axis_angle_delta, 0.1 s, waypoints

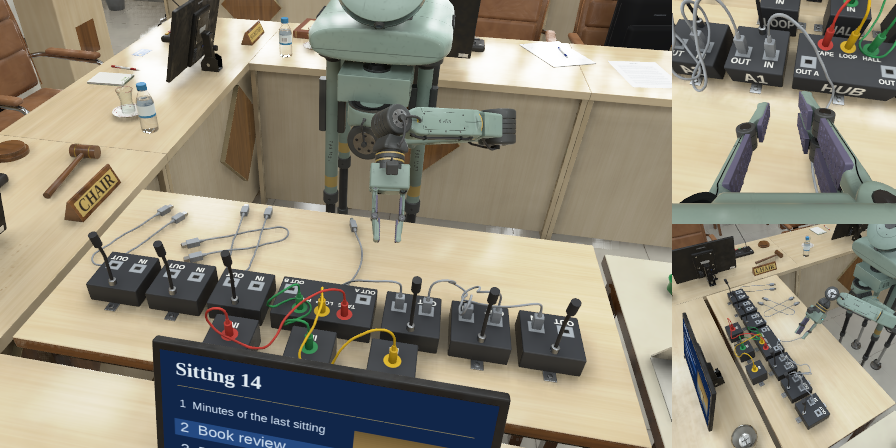R 719 104 117, 70 10 -71, 14 -99 0, 32. Base. Camera 1649 161 827, -79 -14 -60, -19 98 1

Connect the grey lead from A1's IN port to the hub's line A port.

position: -4.6 -3.0 0.4; rotation: -0.18 0.94 0.29 17.2
base: 0.0 0.0 0.0
